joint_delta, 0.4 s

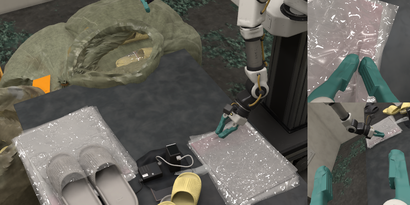R joints 24 52 6 94 -117 -96 -131, 457 -130 984, -10 99 -10, 96 7 -28, 72. L joints 12 65 -19 111 -36 -45 -155, 465 353 748, 66 2 -75, 3 -100 0, 1. Torso joints 656. Camera 1084 1234 1885, -29 -67 -68, -90 43 -4

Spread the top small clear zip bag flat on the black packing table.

L498480497514490506506499
